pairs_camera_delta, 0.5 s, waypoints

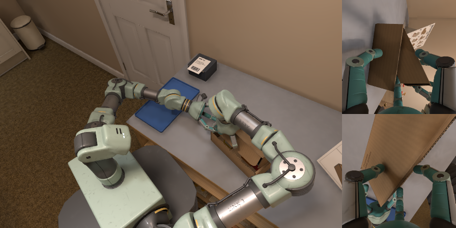R 242 79 961, 33 46 83, -75 66 -6, 71, tips 0 -44 146, 36 24 146, -37 24 146. L 222 28 1072, 91 40 -15, 29 -84 -46, 82, tips 0 48 146, 42 -25 147, -40 -29 147. Base. Camera 978, -14 -60 -79

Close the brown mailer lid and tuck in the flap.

R: position x=+3 y=-7 z=-3 rotation rx=+0.9 ry=+0.3 rz=-0.3 grip=+4 thumb thumb_x=+0 thumb_y=-2 thumb_z=+0 index index_x=+5 index_y=-1 index_z=+1 middle middle_x=-3 middle_y=-1 middle_z=+0 | L: position x=-19 y=-20 z=+3 rotation rx=+1.4 ry=+0.4 rz=-0.4 grip=+1 thumb thumb_x=+0 thumb_y=+0 thumb_z=+0 index index_x=+1 index_y=+0 index_z=-1 middle middle_x=+8 middle_y=-9 middle_z=-2 | base forward=+0 left=+0 turn_left=-0.1
